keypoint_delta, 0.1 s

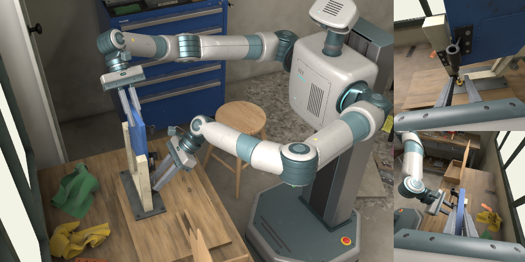R -201 930 1104, 28 75 -59, -90 0 -43, 16. L -153 1154 1051, -63 73 -24, -36 0 93, 32. Base. Camera 1274, -1 66 75, 100 1 0

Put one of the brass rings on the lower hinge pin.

R499506500488499494516500507 L501499500500500501500500501 B500500500
